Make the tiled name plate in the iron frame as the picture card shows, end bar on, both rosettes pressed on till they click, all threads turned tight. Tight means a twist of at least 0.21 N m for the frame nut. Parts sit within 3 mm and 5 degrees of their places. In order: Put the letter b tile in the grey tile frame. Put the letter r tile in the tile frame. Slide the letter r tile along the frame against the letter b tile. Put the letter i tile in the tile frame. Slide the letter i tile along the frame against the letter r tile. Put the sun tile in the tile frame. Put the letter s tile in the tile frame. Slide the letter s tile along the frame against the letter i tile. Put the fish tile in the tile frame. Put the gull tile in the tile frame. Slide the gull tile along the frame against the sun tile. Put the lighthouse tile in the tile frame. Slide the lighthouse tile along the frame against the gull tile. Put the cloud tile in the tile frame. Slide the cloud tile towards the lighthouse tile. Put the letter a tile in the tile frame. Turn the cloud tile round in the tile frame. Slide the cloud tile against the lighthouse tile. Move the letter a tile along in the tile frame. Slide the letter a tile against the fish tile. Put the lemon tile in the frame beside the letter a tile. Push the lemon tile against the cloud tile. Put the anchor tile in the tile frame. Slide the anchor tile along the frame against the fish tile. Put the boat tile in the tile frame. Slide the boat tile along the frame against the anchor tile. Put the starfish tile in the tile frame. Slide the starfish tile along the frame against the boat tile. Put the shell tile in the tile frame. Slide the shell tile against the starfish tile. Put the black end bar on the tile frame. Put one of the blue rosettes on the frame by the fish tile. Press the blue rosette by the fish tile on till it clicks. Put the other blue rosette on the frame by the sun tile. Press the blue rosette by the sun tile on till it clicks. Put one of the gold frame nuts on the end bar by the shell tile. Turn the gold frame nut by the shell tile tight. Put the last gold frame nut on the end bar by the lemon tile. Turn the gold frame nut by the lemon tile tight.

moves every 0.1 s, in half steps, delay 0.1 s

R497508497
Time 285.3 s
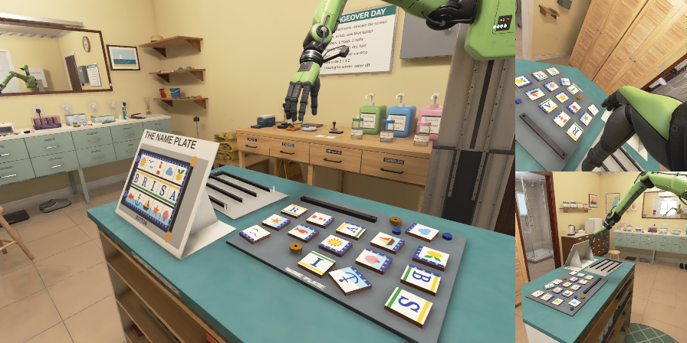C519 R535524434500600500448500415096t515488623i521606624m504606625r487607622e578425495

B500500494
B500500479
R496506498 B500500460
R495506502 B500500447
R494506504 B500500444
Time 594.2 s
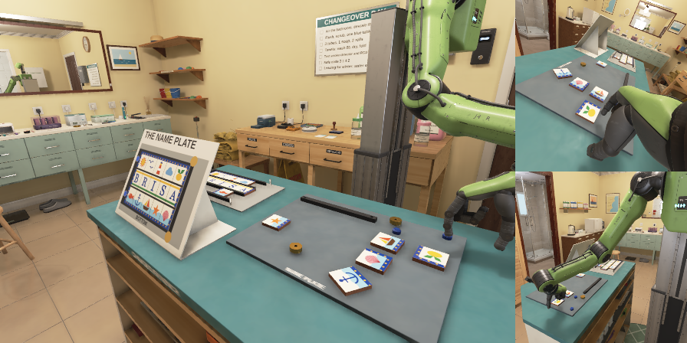C519 R601577361484597481423500564042t515508624i515586625m506544574r490540566e607516420

R506504498 B500500482
hold
hold
R504502498
hold
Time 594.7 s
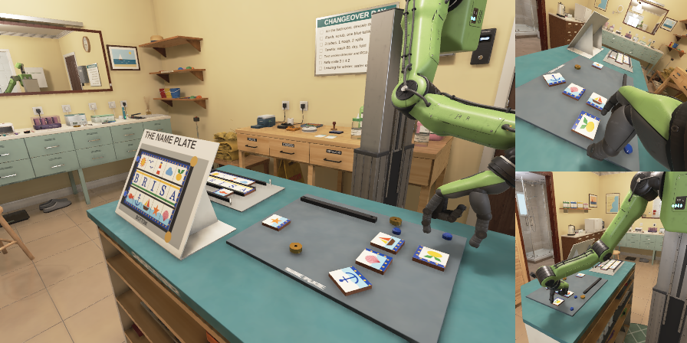C519 R595577363483597482426500567042t515508624i515586625m506544574r490540566e602516423

hold
hold
hold
hold
hold
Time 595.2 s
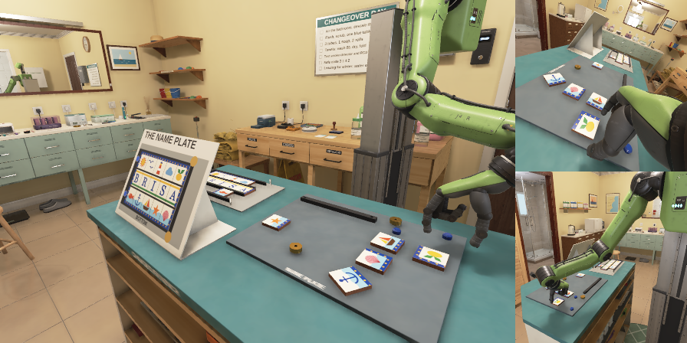C519 R595577363483597482426500567042t515508624i515586625m506544574r490540566e602516423

hold
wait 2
R488516496
R472530495498500502500
R462538493496500502500
R464538493
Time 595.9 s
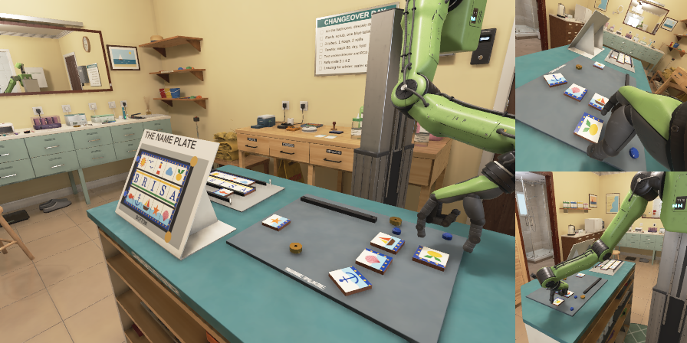C519 R591580363482597481426500567042t515508624i515586625m506544574r490540566e601516423

R476536495
R492532496502500498500
R502526498504500498500
R504520498
R504514498502498498500
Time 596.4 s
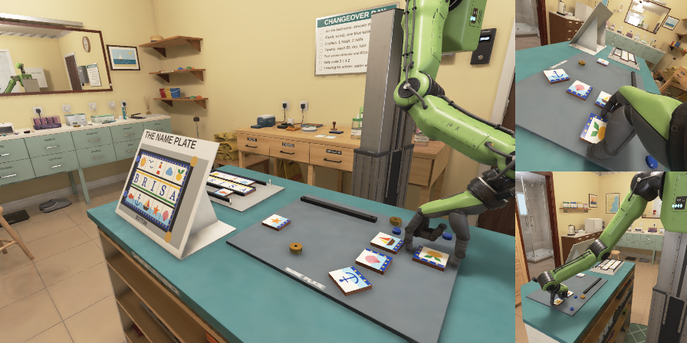C519 R587587362483597482426500567042t515508624i515586625m506544574r490540566e602515421

hold
R502508498500500500500
hold
Rt499498500
hold
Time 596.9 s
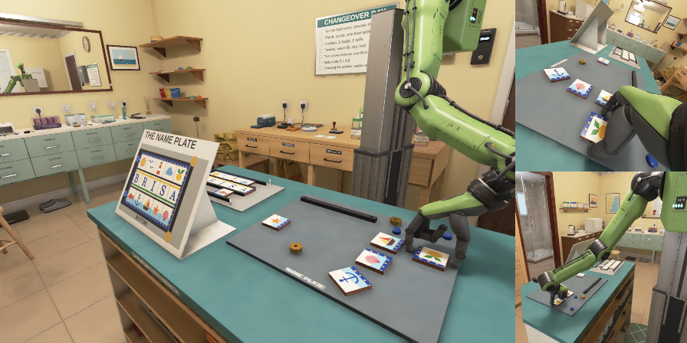C519 R587588362484597481426500567041t515509624i515586625m506544574r490540566e602515420

Rt499503500i500495500
Rt500510500i500488500
Rt500504500i500495500m500500499
Rt500509500i501492500m500500497r500500497
Rt500509499i501492499
Rm500500497
